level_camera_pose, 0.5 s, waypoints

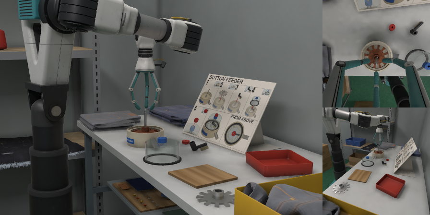R -64 313 1789, 0 100 0, -8 0 -100, 45, tips 0 -29 199, 25 14 200, -25 14 200. Base. Camera 467, 0 17 98, 100 0 0
R484578697500600500492500400045t500500500i500500500m500500500 B500500500

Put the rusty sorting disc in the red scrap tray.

R484600697500600500492500400041t500502500i497499500m503498500
